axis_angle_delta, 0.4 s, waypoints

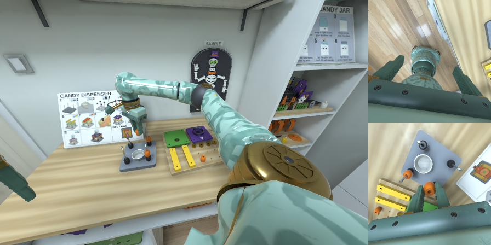R 560 -368 150, -2 1 -100, 100 -8 -2, 25. L 412 18 285, 0 0 -100, 0 -100 0, 110. Base. Head -60 32. Camera 143 -78 481, 43 -73 -53, -86 -51 0

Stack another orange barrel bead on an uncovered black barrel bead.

right position: 5.8 2.5 0.9; rotation: -0.14 -0.54 0.83 1.2; gripper: 1.7
left position: 0.0 0.0 0.0; rotation: -0.98 0.16 0.10 0.1
base: 0.0 0.0 0.0
